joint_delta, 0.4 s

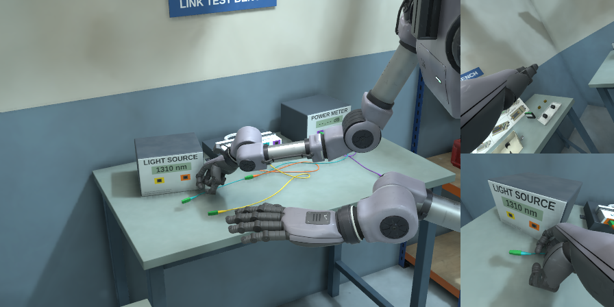R joints 17 7 62 -13 -41 78, 607 -362 22, 38 32 -87, 51 -85 -10, 9, tips 15 29 108, 22 63 110, 5 43 74, -11 40 66, -27 38 59. L joints -31 6 140 12 -40 0, 384 249 226, 51 -15 -85, -85 5 -52, 29, tips 56 -104 74, 30 -143 97, 5 -153 102, -20 -145 97, -44 -122 85. Torso joints 606. Base. Camera 379 1088 789, 9 -91 -40, -100 -9 -3

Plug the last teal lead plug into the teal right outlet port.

R575483368456559533499t500500500i500500499m500500500r500500500l500500500 L500500500500500500499t499500500i500500500m500500500r500500500 B500500500
